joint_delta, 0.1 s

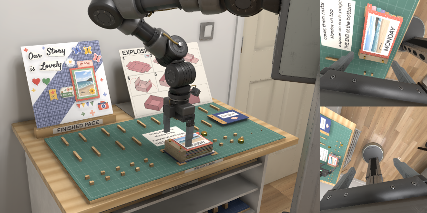R joints 158 7 -123 137 -27 33 -141, 304 -86 1318, 0 0 -100, 0 -100 0, 110. L joints 31 82 -84 131 -50 -37 -95, 200 438 928, 1 0 -100, -63 -77 0, 110. Torso joints 918. Base. Camera -842 189 1448, 89 27 -37, 30 -95 3

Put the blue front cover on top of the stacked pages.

R499500499498499501498500 L558455533488387531579500 B500500500
